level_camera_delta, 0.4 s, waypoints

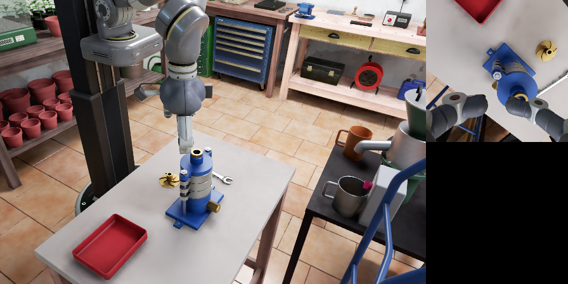R -51 434 608, 0 100 0, -17 0 99, 20, tips 0 -23 158, 30 122 159, 0 20 160, -30 122 159. Camera 713, 3 58 82, 100 -5 0

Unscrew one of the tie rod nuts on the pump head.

R500594503499460500499t500501500i500503497m500501500r500503497
